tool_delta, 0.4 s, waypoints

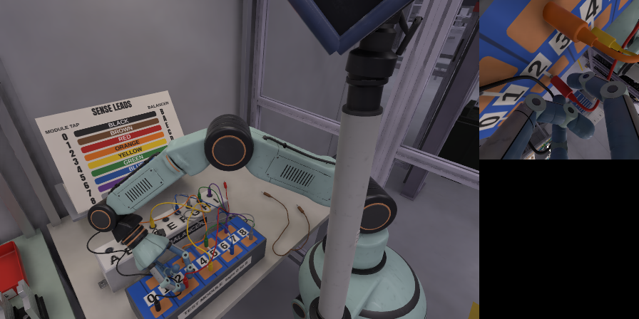R -130 626 390, 70 65 -30, 60 -76 -25, 29, tips 0 28 100, 17 10 147, -17 10 146. Base. Camera 742, 2 54 84, 100 -3 0

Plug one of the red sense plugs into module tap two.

R501511492500500500499t500500502i500500500m500500500 B500500500
